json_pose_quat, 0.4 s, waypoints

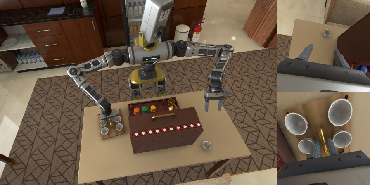R 309 -352 43, 0 0 -100, 12 -99 0, 26. L 473 314 259, 48 -4 -87, -9 -100 0, 70. Base. Camera 950 -186 1105, -64 6 -77, 16 99 -5
{"right": {"position": [0.309, -0.352, 0.043], "rotation": [0.000, -0.998, -0.058, 0.000], "gripper": 0.026}, "left": {"position": [0.473, 0.314, 0.259], "rotation": [0.010, 0.967, -0.042, 0.251], "gripper": 0.070}, "base": [0.000, 0.000, 0.000]}

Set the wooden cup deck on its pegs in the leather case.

{"right": {"gripper": 0.000}, "left": {"position": [0.474, 0.314, 0.259]}}
